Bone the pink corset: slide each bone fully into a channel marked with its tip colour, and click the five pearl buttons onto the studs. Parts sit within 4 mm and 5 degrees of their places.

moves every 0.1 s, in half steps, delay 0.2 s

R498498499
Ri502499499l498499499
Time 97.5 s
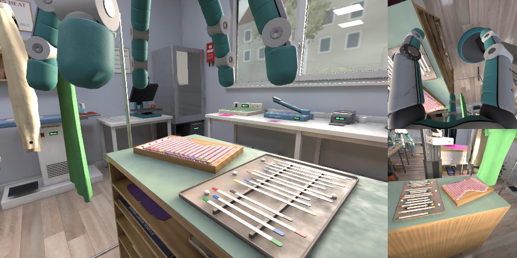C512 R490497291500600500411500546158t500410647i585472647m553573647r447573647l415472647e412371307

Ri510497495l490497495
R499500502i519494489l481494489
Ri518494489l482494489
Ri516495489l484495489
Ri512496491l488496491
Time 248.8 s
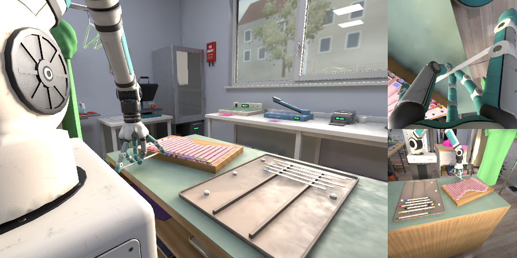C512 R442565421501600502417500556009t500487647i609464633m507510647r493510647l394465635e447431348

R519494523502498499500
R528494536505498497500
R536496551
R543496559
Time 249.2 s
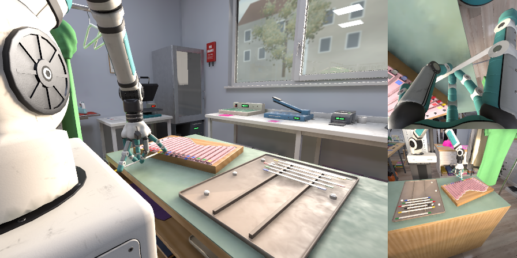C512 R445565425502600503417500556009t500487647i609464633m507510647r493510647l394465635e448432349

R540498554
R531498541
R516498525
R508496510
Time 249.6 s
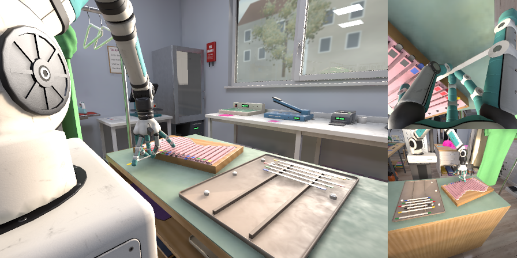C512 R453565437502600504417500556009t500487647i609464633m507510647r493510647l394465635e452438355

hold
hold
R499498498
hold
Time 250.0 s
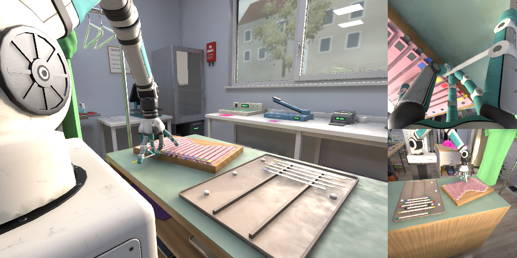C512 R455565440503600504417500556009t500487647i609464633m507510647r493510647l394465635e452439356

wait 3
Rt500502499m500499499r500499499
Rt500501500m500499500r500499500
Rt500499500m500501500r500501500
Rm501501500r500501500
Rt500499500r499501500
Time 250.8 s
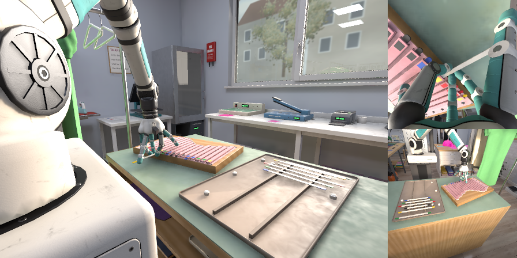C512 R454565440503600504417500556011t500487647i609464633m508511647r492511647l394465635e452439356

Rt500498500m501501500r499501500
Rt500497500m502502500r498502500
Ri501500499l498499499
Ri502499498l496499497
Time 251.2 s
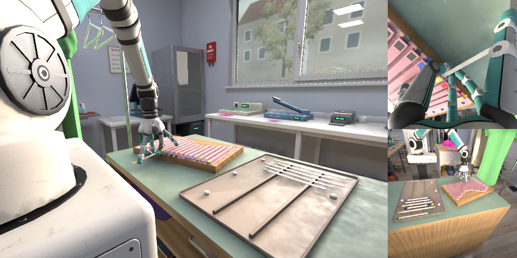C512 R454565440503600504417500556014t500484647i609464633m509512647r492512647l394465635e452439356

Ri503499497m500501500l495499496
R495490488t500501499r500500499l497499497
R485480471i504499496l496499496
R470476447
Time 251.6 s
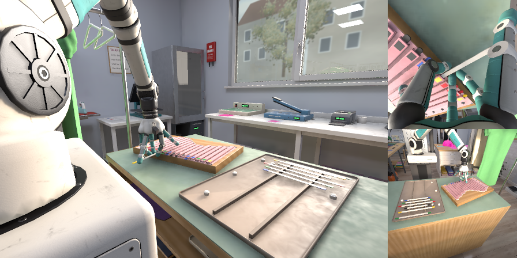C512 R454564439503600504417500556017t500483647i609464633m510513647r491513647l391465633e452439356

R458486423500502500500
R453496409
R450500404
R455500412
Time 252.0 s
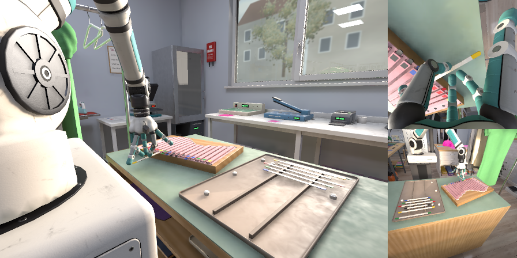C512 R446561425503600505417500556016t500484646i610464632m510514647r491513646l391465632e449430347

R462500424
R475506446
R489518472
R503520503
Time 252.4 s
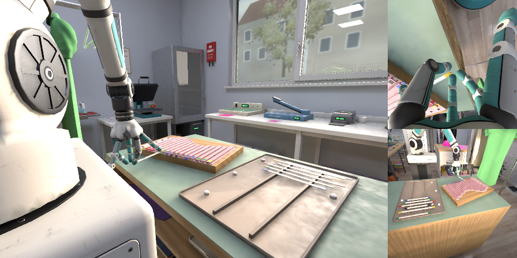C512 R438562409503600505417500556016t500484646i610464632m510514647r491513646l391465632e445424339

R518512525
R534502546
R546496563
R552496571
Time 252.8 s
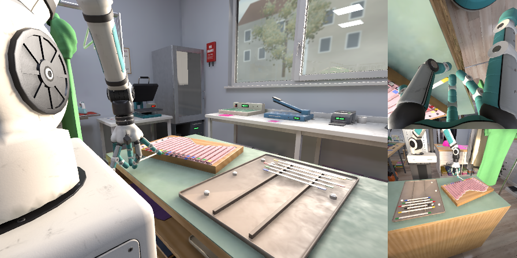C512 R441565414503600504417500556016t500484646i610464632m510514647r491513646l391465632e446427343

R553496576
R550498571
R542498561
R534496544
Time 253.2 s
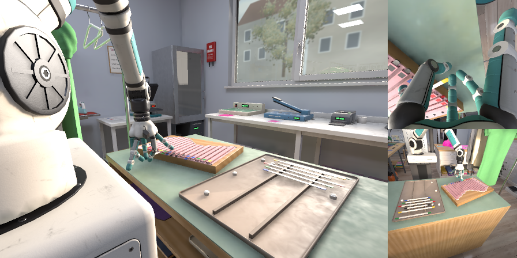C512 R452565430502600504417500556016t500484646i610464632m510514647r491513646l391465632e451434351

R522496528
R512496516
R505498505
Rr498500501
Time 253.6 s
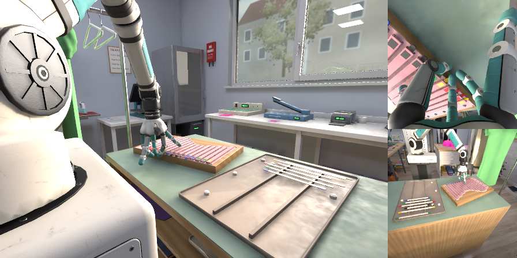C512 R457565437502600504417500556016t500484646i610464632m510514647r492513646l391465632e454438355

hold
Rr496500501
R498486493r496500501
R493468488r495500502
R507456481500506500500r498501501
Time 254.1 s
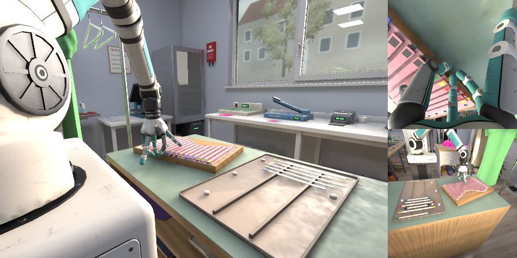C512 R458564438503600504417500556016t500484646i610464632m510514647r491513646l391465632e454438355

R537456478500518500500
R564468475500528500500r501500499
R581486474500536500500
R587494475500538500500r501500500
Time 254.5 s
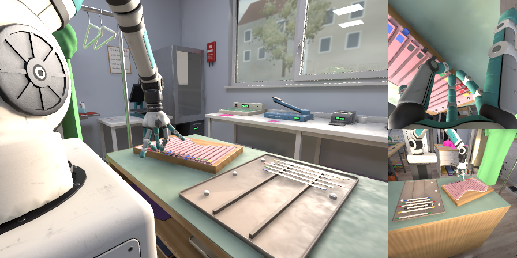C512 R464556434503600504424500566017t500484646i610464632m510514647r489513647l391465632e456432349

R588498473500538500500
R586498473501538498500
R588498473501538498500
R588496473498536499500
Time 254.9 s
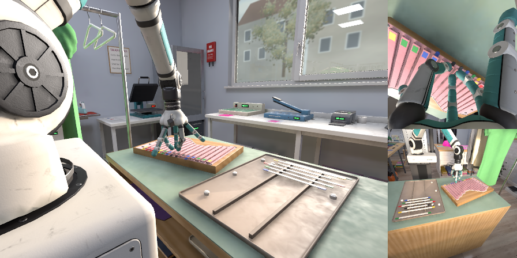C512 R483556429504600503446499584017t500484646i610464632m510514647r490513647l391465632e464431347

R588498473498536499500
R588498473501538498500
R588498473501538498500
R588498473500538500500
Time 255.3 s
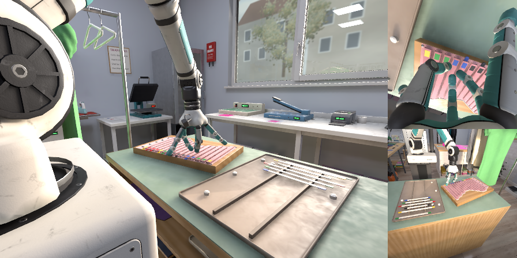C512 R502556423505600501471500596017t500484646i610464632m510514647r490513647l391465632e472431345

R588498473500538500500
R588496473500538500500
R588496473501538498500
R588498473501538498500
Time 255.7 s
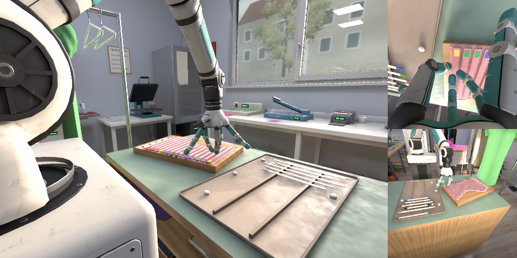C512 R521556418505600500499500600017t500484646i610464632m510514647r490513647l391465632e480433344

R586498473500538500500
R588498473500538500500
R588498473501536498500
R588498473501536498500
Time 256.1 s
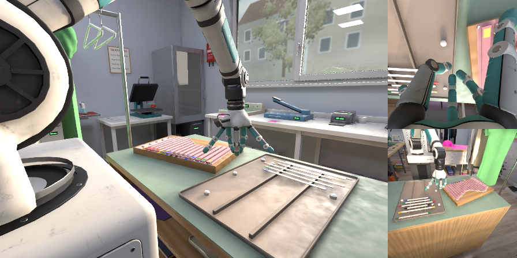C512 R539556413504600499527500596017t500484646i610464632m510514647r490513647l391465632e489437343

R588498473500538500500
R588498471500538500500
R588498471501538498500
R586496473501536498500
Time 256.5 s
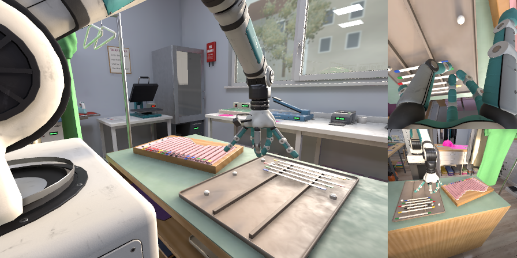C512 R558556408504600497552500585017t500484646i610464632m510514647r490513647l391465632e498443342

R583496476500536500500
R570498479500530500500
R550500484501522498500
R528498489501514498500
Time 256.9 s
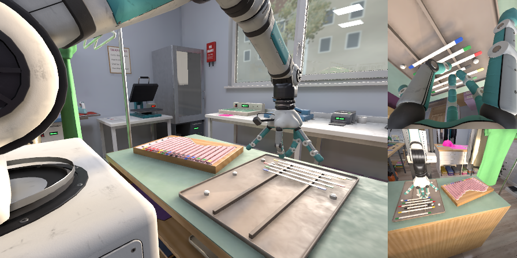C512 R575556403503600496572501569017t500484646i610464632m510514647r490513647l391465632e506450341

R512498493
R505496495
hold
R501498498
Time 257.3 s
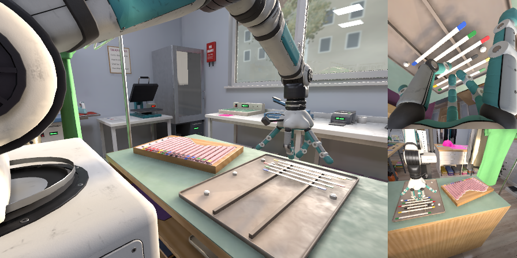C512 R579556402503600496576500565017t500484646i610464632m510514647r490513647l391465632e508452340

hold
R501498498
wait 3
R489508480
R477522463
R465534443
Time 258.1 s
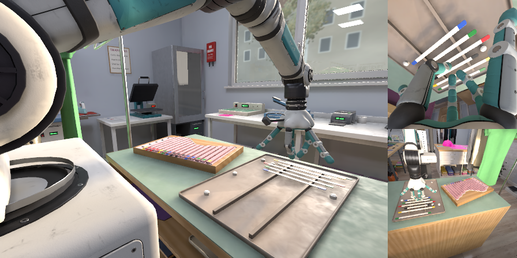C512 R580556402503600496576500565017t500484646i610464632m510514647r490513647l391465632e508452340

R462540439500502500500
R471542451
R482540473
R491530487
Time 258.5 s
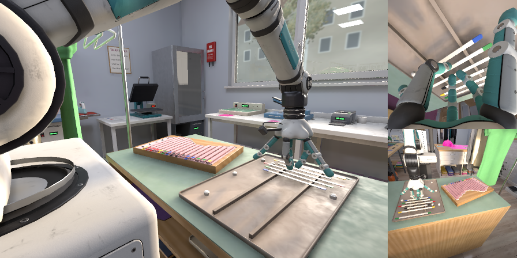C512 R573563391503600496577500564017t500484646i610464632m510514647r490513647l391465632e506445336

R492516490
hold
hold
R499498498
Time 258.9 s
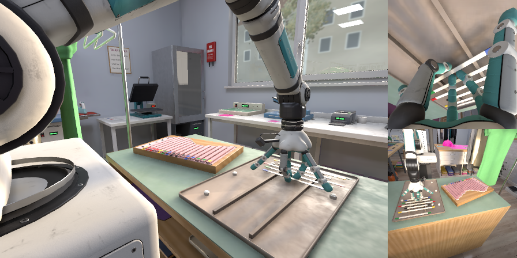C512 R571569388503600496577500564017t500484646i610464632m510514647r490513647l391465632e507446336

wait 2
Rt500503501m498496500r502497500
Rt500504501m497495500r503495500
Rt500505500r504495500
Rt500506499m496495499r504495499
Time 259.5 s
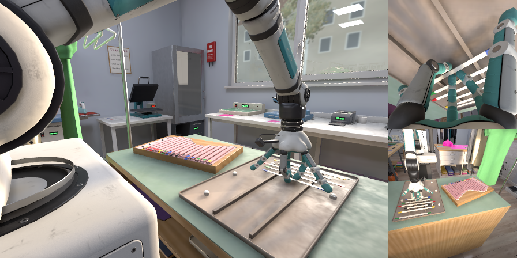C512 R571569388503600496577500564012t500486647i610464632m508511647r491512647l391465632e507446336

Rt500504498i503499497m498497498r502498498l497499497
Ri501500499r501498498l499499499
hold
Ri500500499l500500499
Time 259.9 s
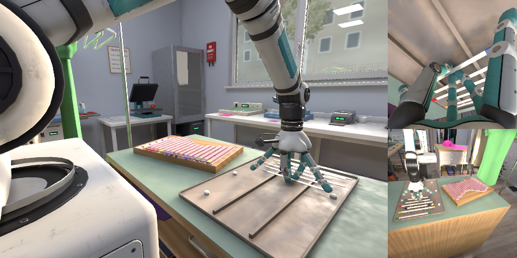C512 R571569388503600496577500564009t500487648i609464632m507510648r493510647l391465633e507446336

Ri501500499
hold
R499486498
R499462498i502499498r501497498l497499498
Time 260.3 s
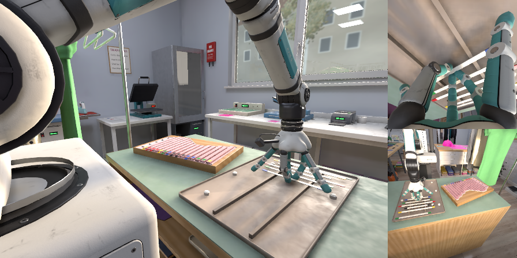C512 R571569388503600496577500564009t500487647i606466635m507510647r493510647l394466635e507446336

R488446499500492500500
R468444502500482500500
R451458506500472500500
R440478507500466500500
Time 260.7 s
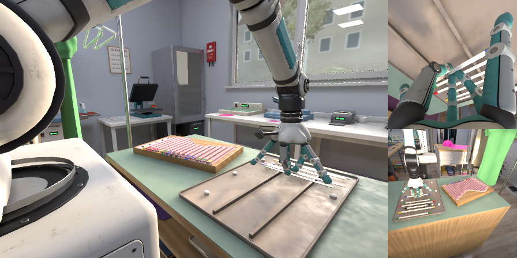C512 R568560388504600496573500569009t500487647i605466636m507510647r492510647l392465634e502440334

R434494506500462500500
R434498508499462502500
R434498508499462502500
R434498506501462502500
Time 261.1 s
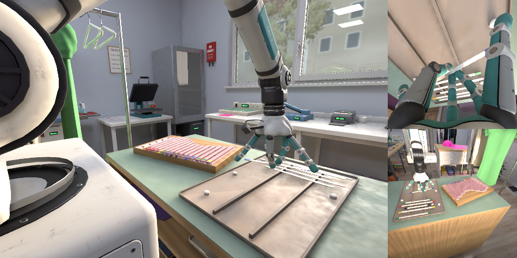C512 R554558390505600497552500586009t500487647i605466636m507510647r492510647l391465633e495433333

R434498506502462501500
R434498506500464500500
R434498508499464502500
R434498508499462502500
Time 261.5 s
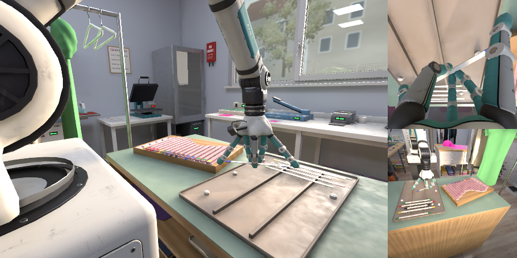C512 R540558392505600499526500596009t500487647i605466636m507510647r492510647l391465633e488429333

R434498506501462502500
R434498506501462502500
R434498506499462502500
R436498508500462500500
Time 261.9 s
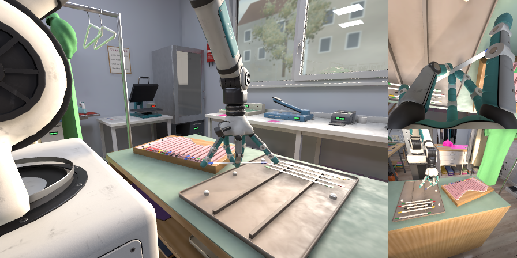C512 R526558394504600500498500600009t500487647i605466636m507510647r492510647l391465633e482425332

R436498506500462500500
R434498506499464502500
R434496508501464502500t500504498m499497499r501498500l501500501
R434498506502462501500
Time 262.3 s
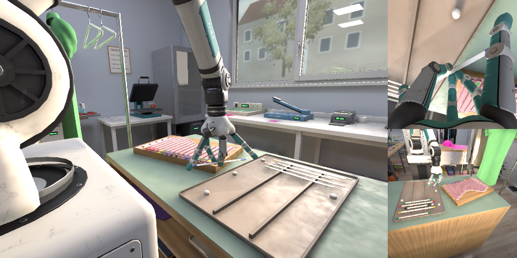C512 R512558396504600501471500596009t500487647i605466636m507510647r492510647l391465633e475423332

R434498506500462500500
R434498506499462502500r501498498l500500499
R434498506499462502500
R436498506499462502500
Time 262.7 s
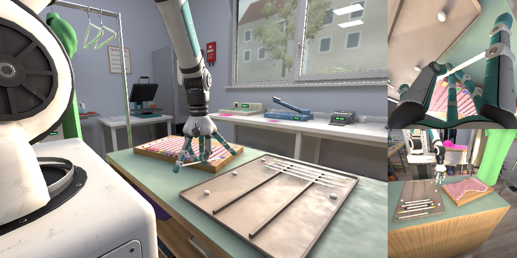C512 R498558398503600502445500584009t500487647i605466636m507510648r492510648l392465634e469421332

R436502508500464500500
R438510507502466501500
R447512505501470502500
R465510501499476502500
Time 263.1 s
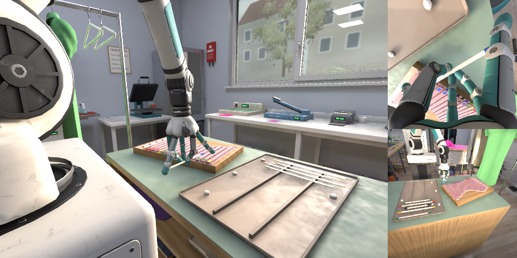C512 R485559400503600502425500566010t500487647i605466636m507510648r492510647l396466637e464420332

R480506499500486500500
R488502499
R494500498
hold
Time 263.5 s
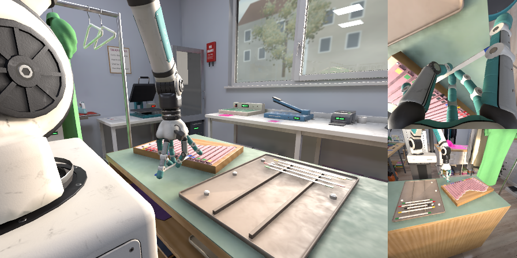C512 R479561401502600503418500557010t500487647i605466636m507510648r492510647l396466637e462421334

hold
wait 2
R501498498500498500500
hold
hold
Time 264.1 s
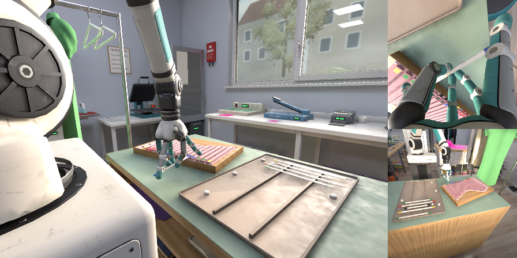C512 R479561401502600503418500557010t500487647i605466636m507510648r492510647l396466637e462421334

hold
R500502500499504502500
R501508502498508501500
R504514501
R502516499
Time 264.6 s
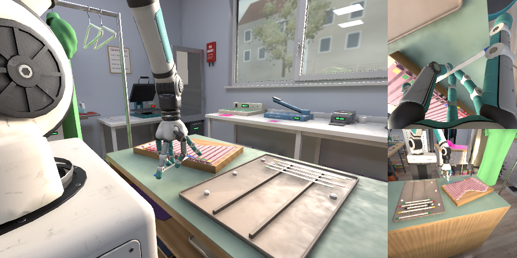C512 R479562401501600502419500559010t500487647i605466636m507510648r492510647l396466637e463422335

R501514498
R499510498
hold
hold
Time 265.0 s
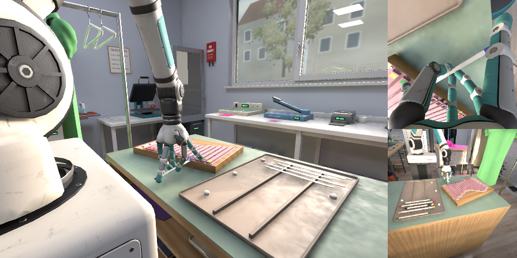C512 R479565402501600501419500559010t500487647i605466636m507510648r492510647l396466636e464424338

hold
hold
R501498496499500502500
hold
hold
